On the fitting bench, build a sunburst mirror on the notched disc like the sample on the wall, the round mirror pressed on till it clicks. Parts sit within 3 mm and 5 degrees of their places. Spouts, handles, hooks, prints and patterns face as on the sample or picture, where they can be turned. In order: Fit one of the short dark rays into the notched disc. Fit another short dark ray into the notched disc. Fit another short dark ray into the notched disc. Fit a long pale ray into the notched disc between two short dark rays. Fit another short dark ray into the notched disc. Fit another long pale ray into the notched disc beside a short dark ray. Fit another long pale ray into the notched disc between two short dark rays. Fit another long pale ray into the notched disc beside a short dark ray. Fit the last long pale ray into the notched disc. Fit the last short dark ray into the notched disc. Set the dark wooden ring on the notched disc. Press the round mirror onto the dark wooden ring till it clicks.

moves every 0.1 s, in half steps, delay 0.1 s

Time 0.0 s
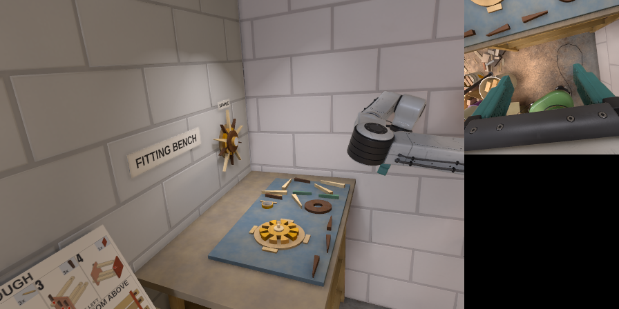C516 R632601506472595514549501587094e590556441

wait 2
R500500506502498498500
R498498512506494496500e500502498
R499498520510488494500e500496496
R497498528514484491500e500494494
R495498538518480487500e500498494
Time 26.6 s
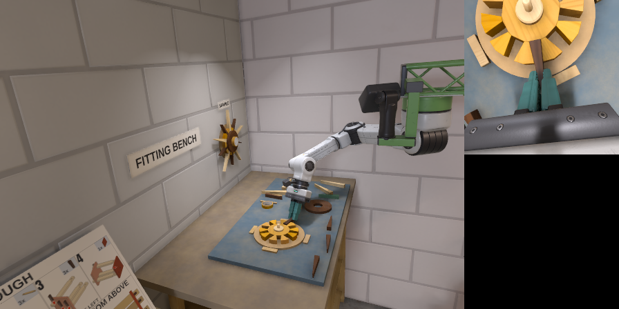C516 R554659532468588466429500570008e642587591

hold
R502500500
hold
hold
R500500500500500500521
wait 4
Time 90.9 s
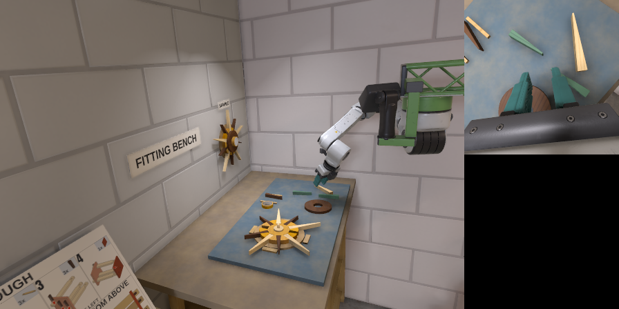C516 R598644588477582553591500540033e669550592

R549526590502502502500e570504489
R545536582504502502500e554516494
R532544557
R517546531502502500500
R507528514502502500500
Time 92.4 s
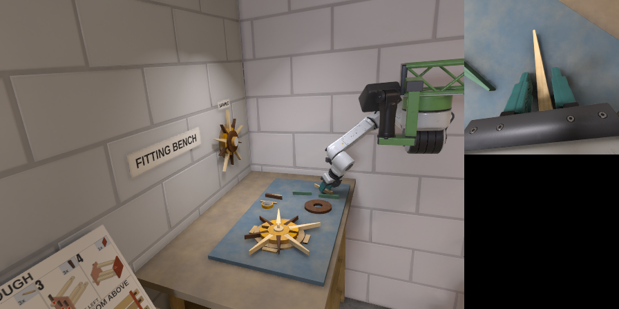C516 R609663609477580556592500538033e685562592

hold
R500498498500500500467
hold
hold
hold
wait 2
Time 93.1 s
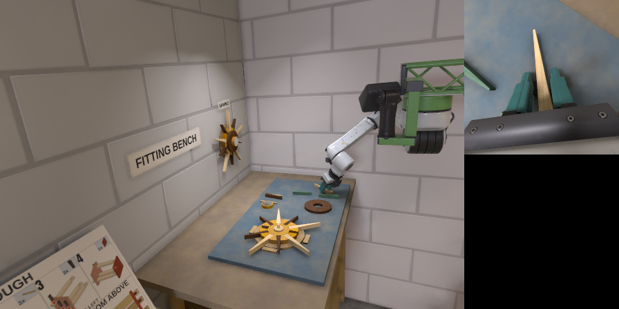C516 R609663609477580556592500538025e685562592

hold
hold
hold
hold
R496468498500498500500
R490438492500496500500
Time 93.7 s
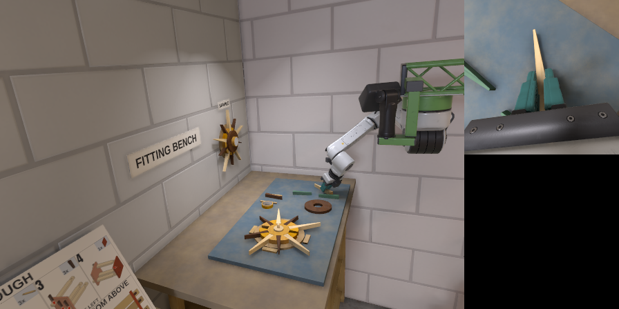C516 R609662609477580555592500539013e685562592

R471424475500490500500e488436490
R450428458500486500500e466440493
R434442442500484500500e448460500
R424460435500484500500e436482506
R417476431500484500500e424498509
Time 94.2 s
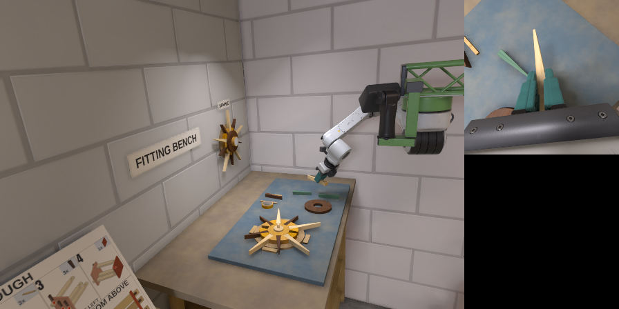C516 R597645599471580553588500548013e679549590

R417484427500484500500e420506509
R417492427500482500500e414510505
R415496427500482500500e410514501
R415498427500484500500e408518497
R417500429500484502500e412518493
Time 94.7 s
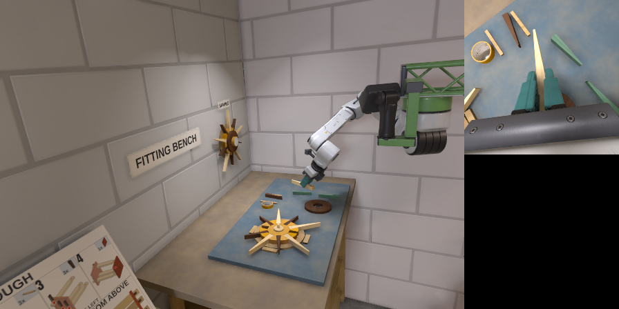C516 R575642580463580548579500561013e657550592

R417500429500484502500e411516487
R417498427500482500500e411516481
R415498427500482500500e413516477
R417500427500484500500e415516473
R417500427500484500500e415518467
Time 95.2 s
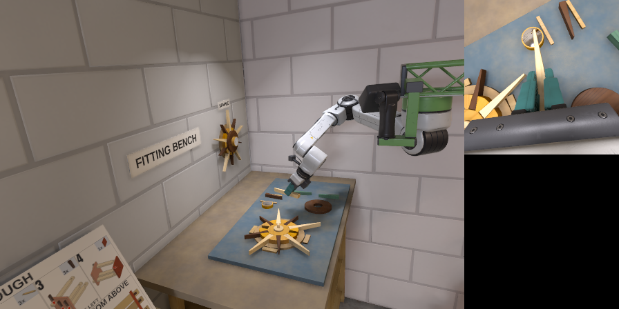C516 R552642560456580541569500573013e632555588

R417500427500484500500e421516465
R417502427500484502500e424516461
R417506427500482502500
R417510427500482500500
R419516429500484500500
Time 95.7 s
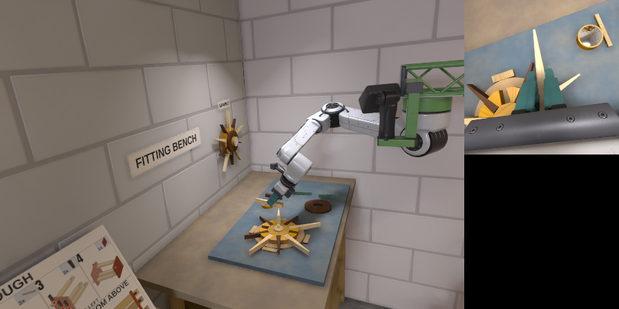C516 R530643541450580534557500582013e611560578

R425528433500484500500
R434540440500484502500
R454548460500488502500e465532467
R477546479498490500500
R492528494
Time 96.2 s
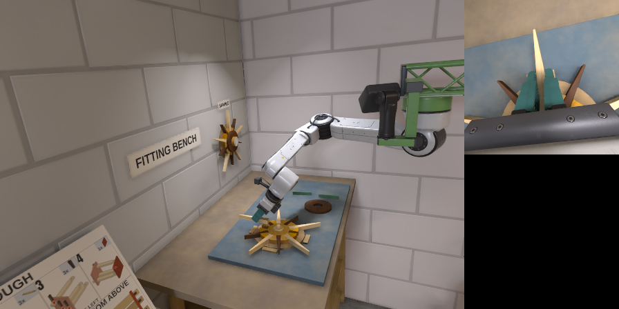C516 R513653526447580528546499589013e595569566

hold
hold
R502498500
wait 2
R500502500502500502500
R500506500
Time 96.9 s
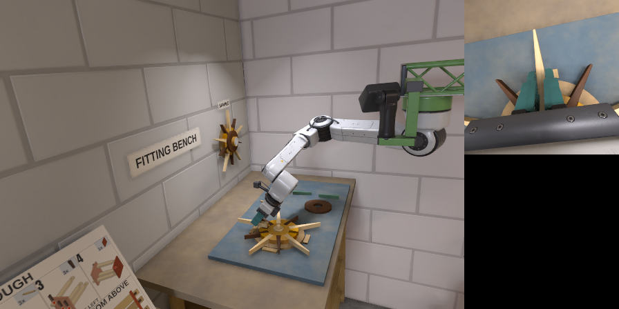C516 R513655526446580527544500590013e595571565

R502510500
R502510500
R500510500
R500512500
R500512500
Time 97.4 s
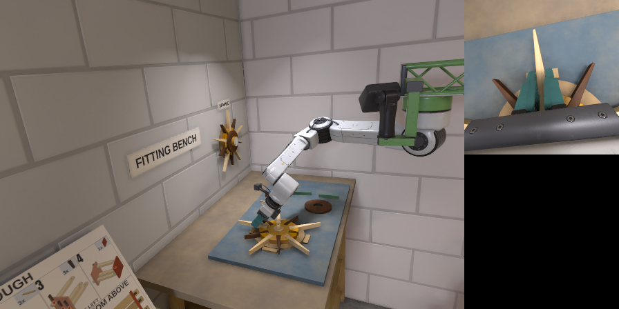C516 R513658526446579527544500590013e594573565

R500510500
R500508500
R502506500
hold
hold
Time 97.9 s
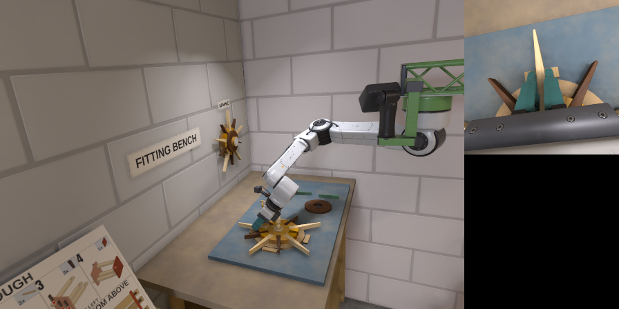C516 R513660526446579527544500590013e594575564

R500500500500502500510
R500500500500502500506
R500498500500500500500
hold
hold
hold
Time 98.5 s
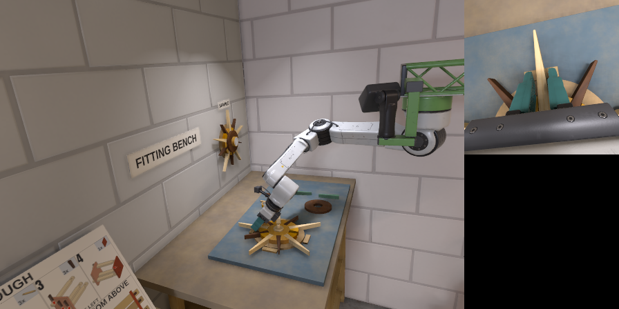C516 R513660526446580527545500589023e594575564

R500500500
hold
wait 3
R502470504
R507442514500502498500
R518432543498504496500
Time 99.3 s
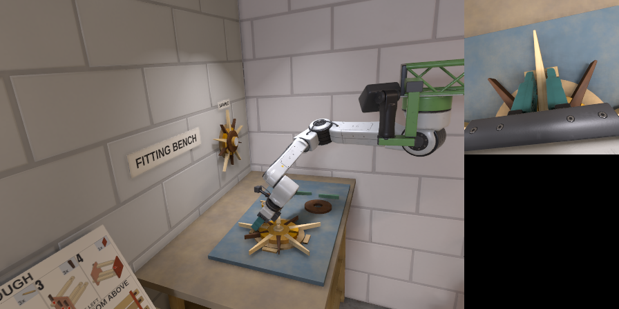C516 R513658526446580527545500589019e595574565

R527444571496506496500
R535460591498506494500e560464550
R538474595498506494500e564468548
R540486597496506494500e566480546
R540492599496508496500e566486542
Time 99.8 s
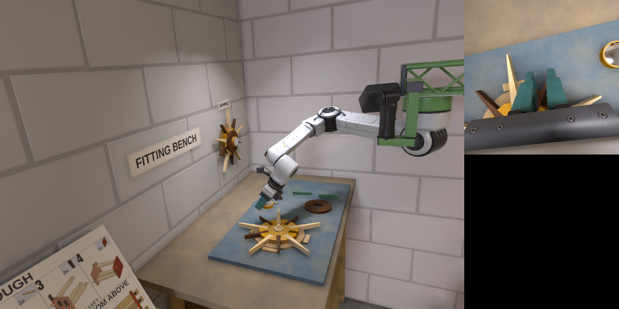C516 R520645544451582528549499587019e608563576

R538496601498508496500
R540498599498506494500
R540502599496506494500
R540506601496506494500
R540510599496508496500
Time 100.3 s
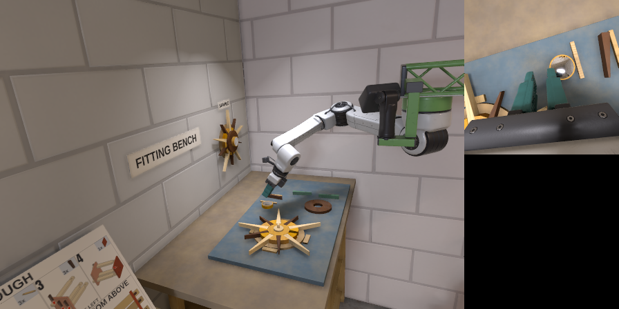C516 R531644571456585528554500584019e625561586

R540514597498508496500
R537524593498506496500
R531532583498506496500
R524540559498506496500
R515542533498504496500
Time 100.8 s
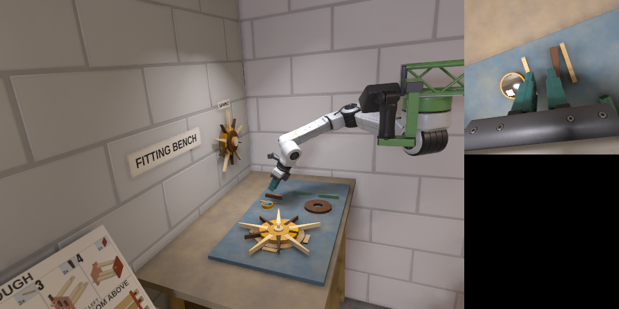C516 R541650596462588529559500580019e638566591

R507528516
hold
R500498500
hold
R500502500
R500518500
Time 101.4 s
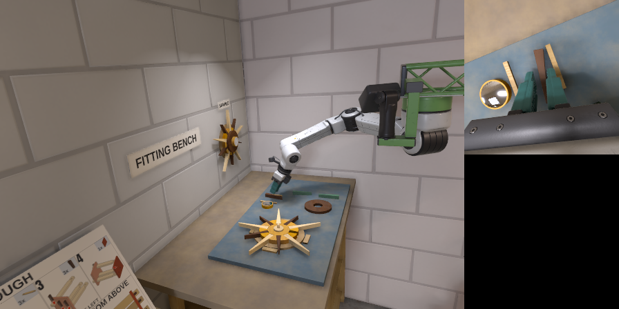C516 R543656601464589528561500579019e639570592

R500536500
R502536498
R500526498
R500512500
hold
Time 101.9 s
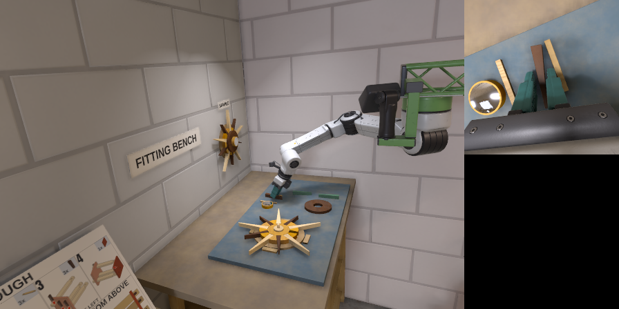C516 R543663601464589528561500579019e638574591

hold
hold
R500498500500500500480
hold
hold
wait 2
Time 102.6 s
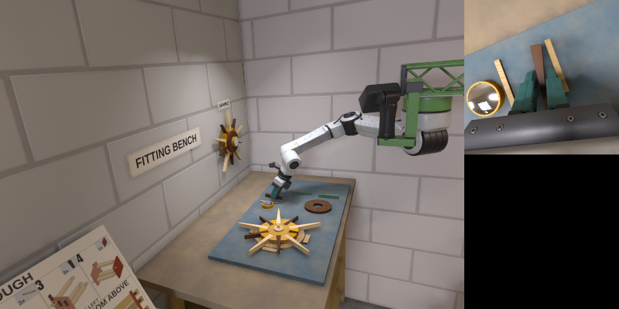C516 R543663601464589528561500579017e638574591

hold
hold
hold
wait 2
R502470496
R502440488500498500500e510456502
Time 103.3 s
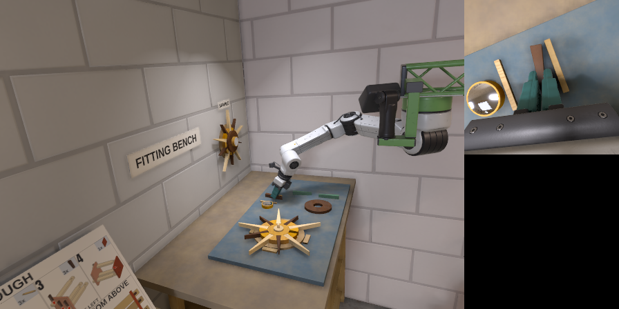C516 R543663601464589528561500579009e638574591

R505424466500496500500e508438500
R510428440500496500500e508440498
R513442417500496500500e504450496
R514462405498494500500e494458492
R514476399500494500500e484468491
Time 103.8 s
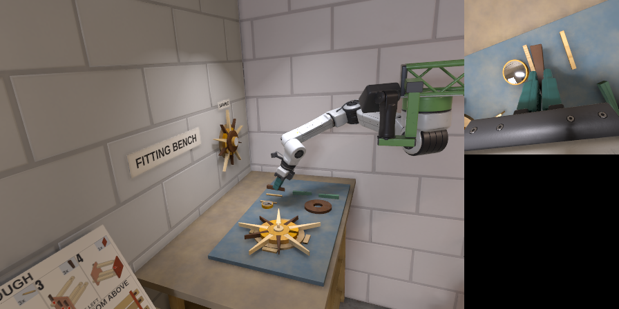C516 R545645586462589527558500581009e640561591

R514482397500494498500
R514490395500494498500
R514496395
R516498395500496500500
R516498395500494500500
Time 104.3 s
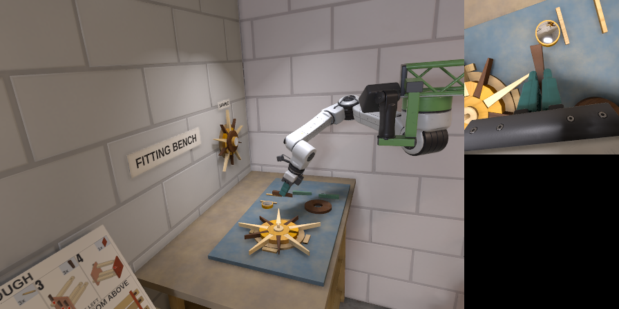C516 R549642559461589526554499584009e633555588

R516500395500494500500
R514502395500494500500e439502472
R514504395498494500500e433506464
R514506395500494500500
R516512395500494498500
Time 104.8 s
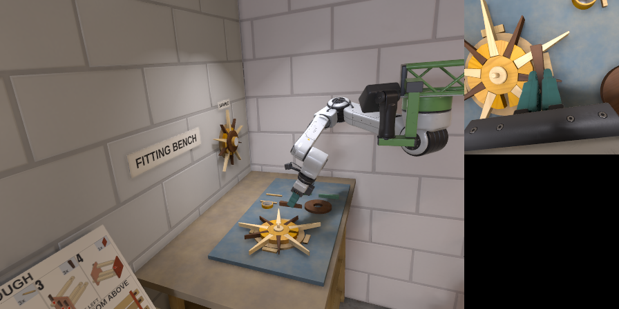C516 R553643531460589523550500587009e618555582

R516518397
R514528405500496500500
R511540418500494500500
R508548444
R505546470500498500500
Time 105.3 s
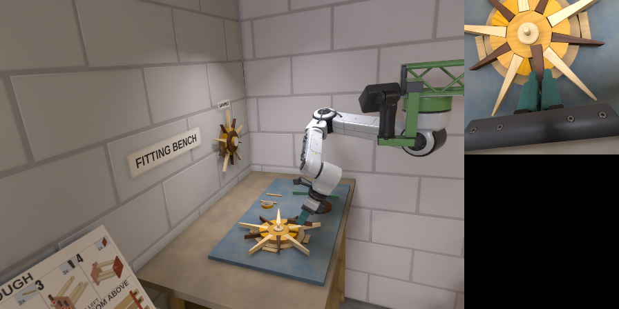C516 R557650506459589521545499589009e599564569

R504528490
R502510498
Re500496500
hold
hold
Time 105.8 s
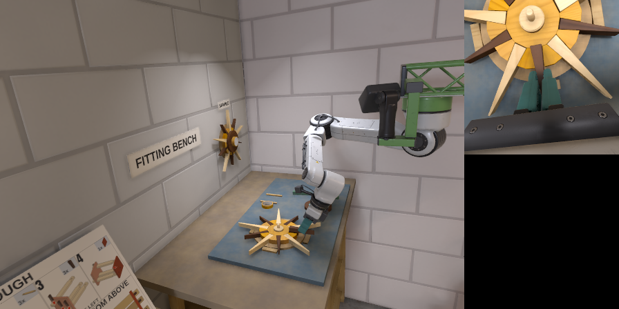C516 R557656504459589521545499589009e595569566

hold
R498500500500498500500
hold
R500504500
R500510500
R500512500
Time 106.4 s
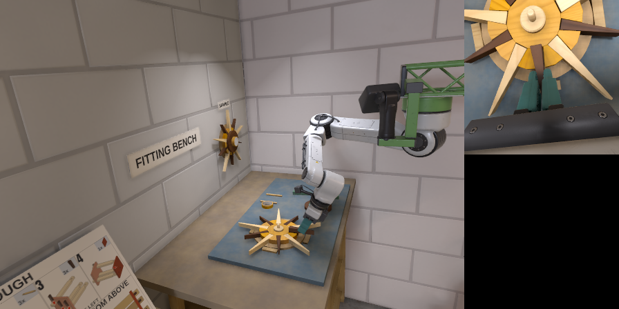C516 R557656504459589521544499590009e595569566

R500512500
R502512500
R502510500
R500510500
R500510500
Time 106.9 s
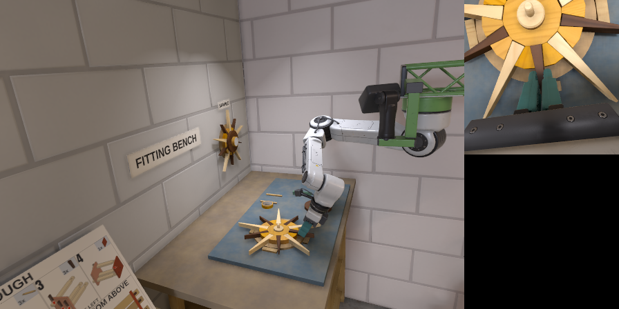C516 R557659504459589521544499590009e595572565

hold
hold
R500500500500500500540
R500500500500500500540
R500500500500500500540
R500498500500500500540
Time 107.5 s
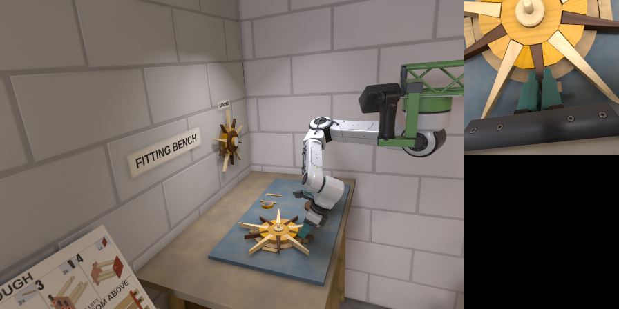C516 R557661504459589521544499590009e595573565

R500498500500500500540
R500498500500500500532
hold
hold
hold
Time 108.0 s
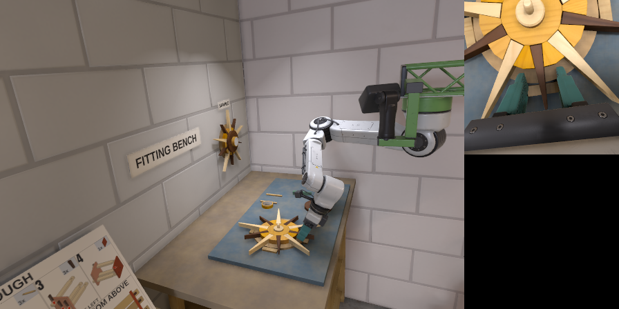C516 R557661504459589521544499590051e595573565

hold
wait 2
R502470504500502502500
R507440516500504502500e517450515
R520434545502512504500
R531446573502518504500
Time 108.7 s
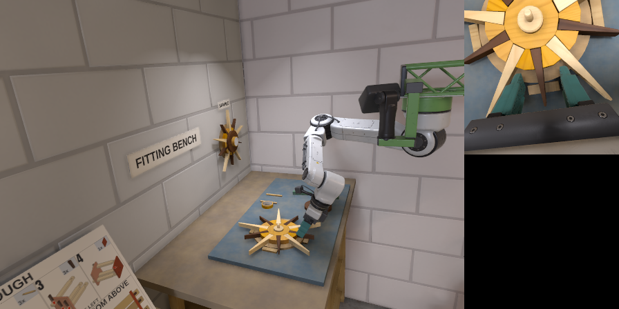C516 R557655505458588521545500589056e597568567

R537462593502520506500
R540476601504520506500
R542488603504520506500e584470551
R542496603504520506500e586476545
R542502603504520506500e588480541
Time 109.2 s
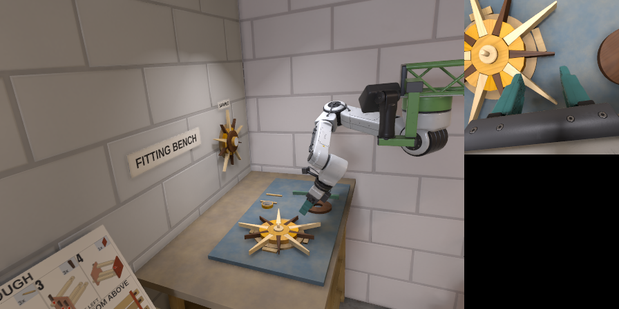C516 R566646526459586530559500581056e616558581

R542508603506520504500
R540514599506520504500
R539524589506520504500
R528534565504516504500e541520515
R517538539502512504500
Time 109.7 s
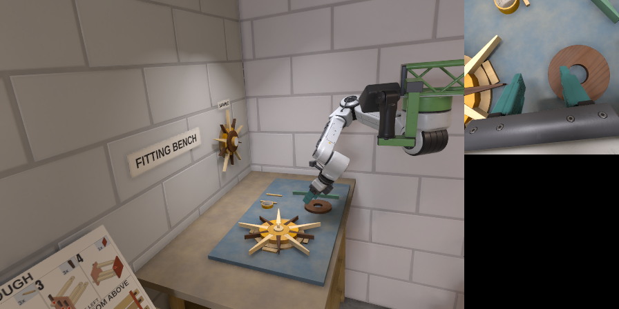C516 R578649555462582542574500567056e638556590

R507526518502506502500
hold
hold
hold
R502518498500498500500
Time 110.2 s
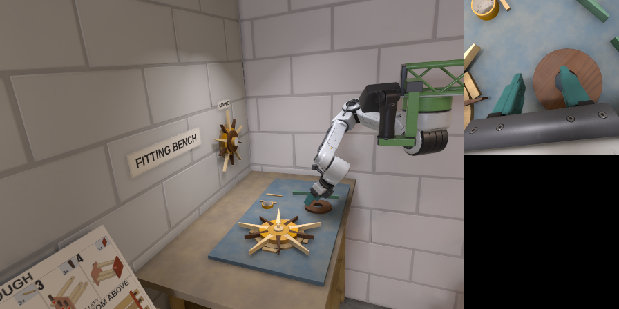C516 R580654561463581545577500563056e640560591

R502536498500494500500
R500538498
R500526498
hold
hold
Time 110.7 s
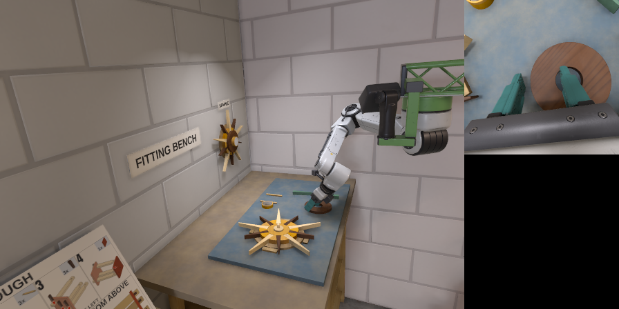C516 R580661560462581544576500566056e640566592

hold
R500500500500500500460
R500500500500500500460
R500500500500500500460
hold
R500500500500500500460
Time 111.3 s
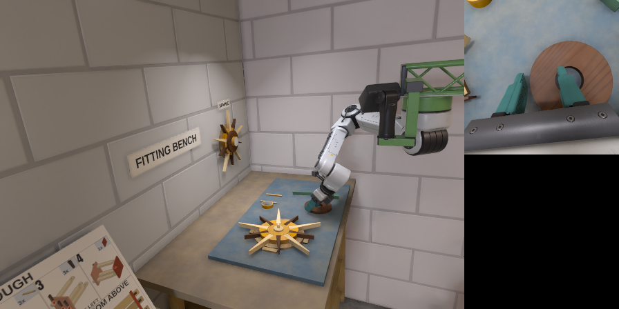C516 R580661560462581545576500566044e640567592

R500500500500500500460
hold
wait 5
R500468498e498468496
R494434494500502500500e500442494
R479416481500506500500e481440487
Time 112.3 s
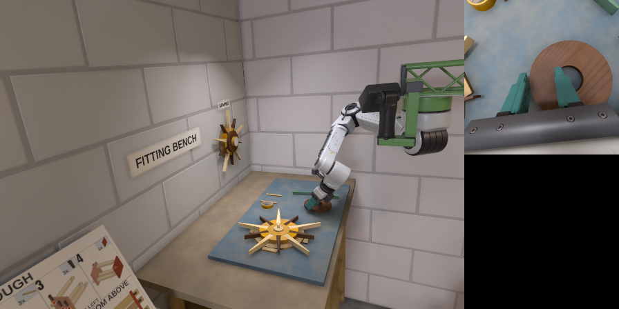C516 R580657560461581545576500565040e640564592

R463416467500510500500e457452478
R444430450500512500500e429470471
R432448439500512500500e408490461
R423466433502510500500
R419478431502510500500
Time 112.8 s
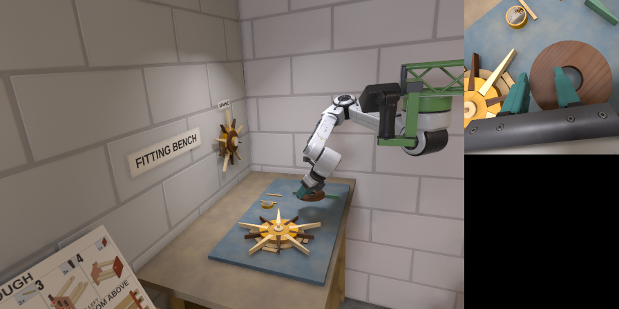C516 R566639548466581548582500558040e626554585

R419490429500512500500
R419496427500512500500
R419500429500510502500
R419504429500510502500
R421510429500510500500
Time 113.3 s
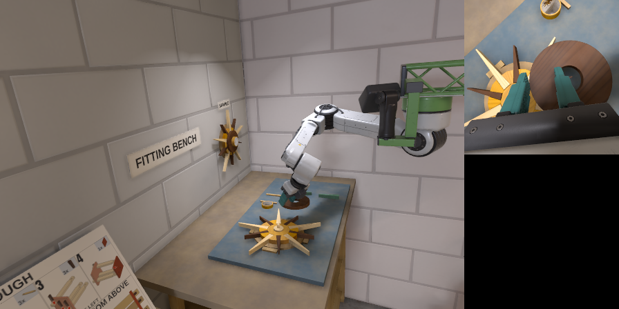C516 R545637529471581551587500549040e600560569

R423518429500510500500
R430532437500510502500
R440548448500510502500
R465556469
R488552488500502500500
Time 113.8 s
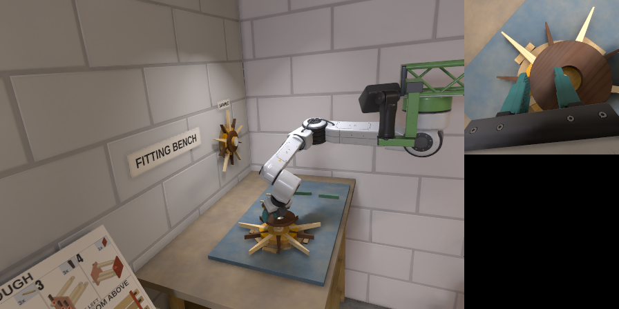C516 R527646513476581554592500540040e583570549

R498532500
R500512500
hold
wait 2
R500500500
R500504498
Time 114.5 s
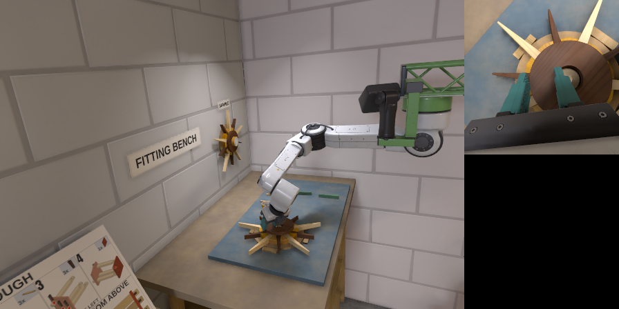C516 R526652512476581554592500540040e581575546

R500508498
R500510500
R502510502
R502510500
hold
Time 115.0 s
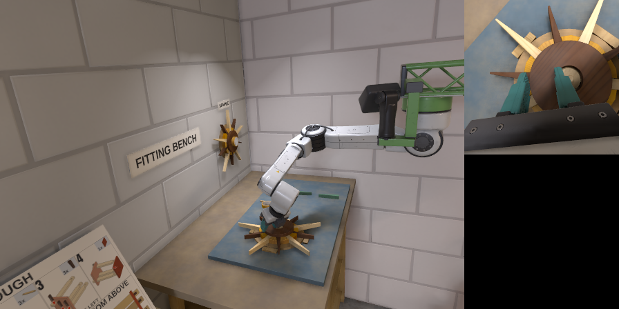C516 R526654512476581554592500540040e581576545

R500502500
hold
hold
R500498500
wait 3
R500500500500500500510
R502500500500500500506
hold
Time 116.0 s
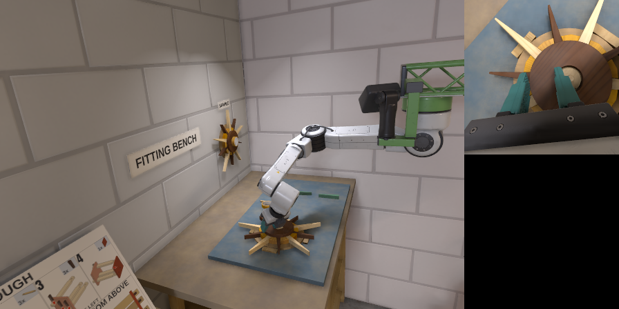C516 R526655512476581554592500540040e581576545

hold
R500500500
hold
hold
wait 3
R500478500
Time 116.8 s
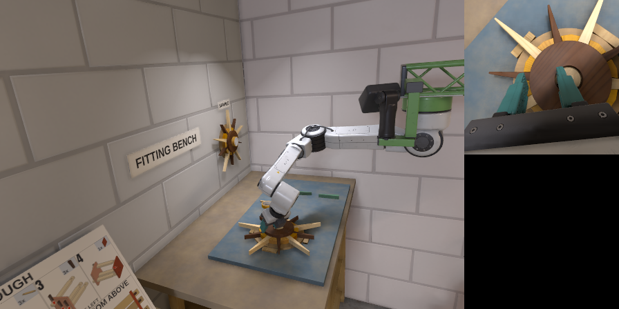C516 R526655512477581554592500540046e581576545

R500460500
R500466500
hold
hold
hold
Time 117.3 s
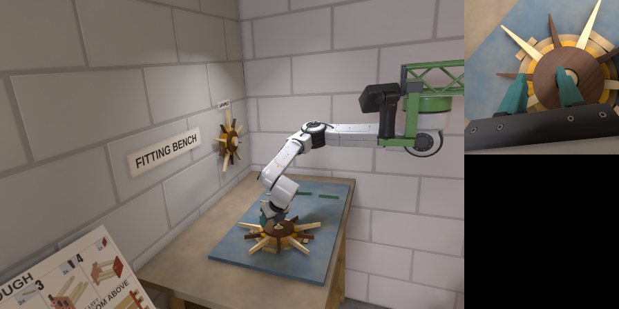C516 R526649512476581554592500540046e581573546

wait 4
R503498532500504500529
R506496564502508500500
R507496592502510502500
R508496600502510502500
R510496608502510500500
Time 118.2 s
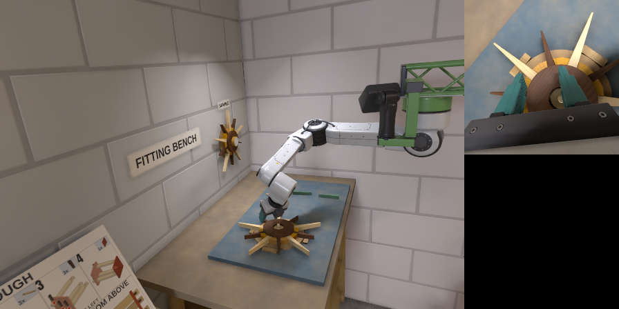C516 R527649523479580556593500536056e585572553

R510498608502510500500
R510500608502510500500
R510500608502510502500
R508502608502510502500
R508504608502512500500
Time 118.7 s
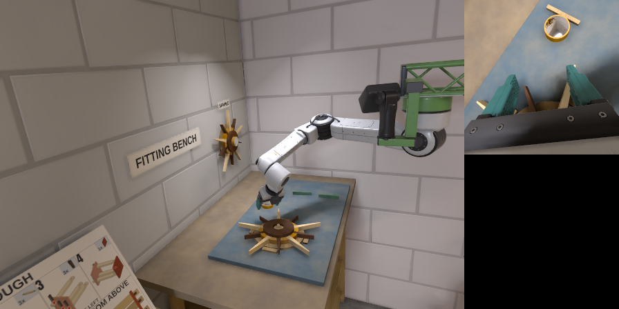C516 R529648552484579559596500527075e597569567

R510510604502512500500
R510518596502510500500
R507526572502508500500
R504530546502506502500
R503520522
